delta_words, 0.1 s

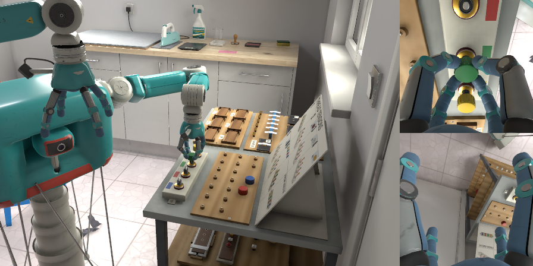R -245 293 679, 0 100 0, 67 0 75, 126, tips 0 -73 123, 72 0 123, 0 72 123, -72 0 123. L -19 581 1076, -2 100 0, -87 -2 -50, 25, tips 0 19 123, 19 0 122, 0 -19 122, -19 0 123. Base. Camera 1450, 1 42 91, 100 -2 0

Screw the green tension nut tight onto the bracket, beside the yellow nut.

R right 0 L right 1 up 1 cw 27 close 14t500493497i492500497m500508497r509500496
